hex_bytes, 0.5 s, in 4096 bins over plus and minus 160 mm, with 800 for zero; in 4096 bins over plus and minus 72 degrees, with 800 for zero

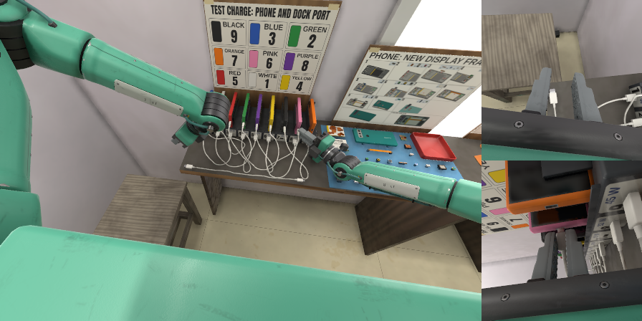R 237 547 535, -61 0 80, 0 100 0, 11. L -199 452 424, -65 71 28, 40 0 92, 25. Base. Camera 629, 0 81 59, 100 0 0

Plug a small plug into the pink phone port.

8837F5859800800800FFF8007FC7FC800800800C6B7FC800800
